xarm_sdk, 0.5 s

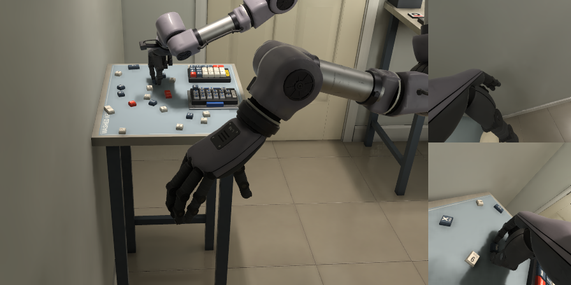R 336 -504 18, 0 0 -100, 1 -100 0, 12, tips 15 27 125, 22 64 126, 5 44 74, -11 40 66, -27 38 59. L 487 386 215, 0 0 -100, -100 0 0, 96, tips 15 12 123, 26 -105 124, 5 -106 125, -16 -106 122, -40 -102 103. Base. Camera 724 992 700, -32 -80 -51, -94 35 4
right.set_servo_cartesian([335.9, -503.9, 18.1, -179.9, -0.1, 0.6])
right.set_gripper_position(103)
right.move_thumb(15.3, 27.2, 124.5)
right.move_index(22.0, 64.3, 126.2)
right.move_middle(5.0, 43.5, 73.9)
right.move_ring(-11.3, 39.7, 65.9)
right.move_little(-27.0, 37.6, 59.4)
left.set_servo_cartesian([487.0, 386.4, 214.6, -180.0, 0.0, -90.0])
left.set_gripper_position(850)
left.move_thumb(15.0, 12.0, 123.1)
left.move_index(25.9, -105.4, 124.4)
left.move_middle(5.0, -106.2, 125.3)
left.move_ring(-16.1, -106.3, 121.7)
left.move_little(-39.7, -102.0, 103.2)
base.move(0.0, 0.0, 0.0)

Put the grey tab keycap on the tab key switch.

right.set_servo_cartesian([336.0, -504.1, 15.6, -180.0, 0.2, 0.7])
right.set_gripper_position(30)
right.move_thumb(15.2, 33.9, 123.2)
right.move_index(21.0, 56.6, 124.0)
right.move_middle(5.0, 43.1, 73.4)
right.move_ring(-11.3, 39.7, 66.0)
right.move_little(-27.3, 37.5, 59.5)
left.set_servo_cartesian([486.9, 386.1, 214.5, -180.0, 0.0, -90.0])
base.move(-0.1, -0.1, 0.0)
